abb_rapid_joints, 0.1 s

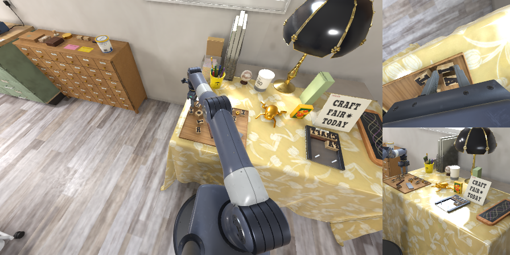R joints -29 87 10 0 82 -54, 668 335 39, 0 1 -100, 99 -12 0, 41. Torso joints 498. Base. Camera 11 174 751, 54 15 -83, 26 -96 0
MoveAbsJ [-28.7,87.5,10.2,0.3,82.0,-54.5], vmax, fine, tool0;
g_MoveTo 41.0;
Set_torso [497.7];
Set_base [0.0,0.0,0.0];

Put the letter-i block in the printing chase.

MoveAbsJ [-28.6,83.9,13.4,0.1,81.9,-54.1], vmax, fine, tool0;
g_MoveTo 34.9;
Set_base [-0.1,-0.2,0.0];
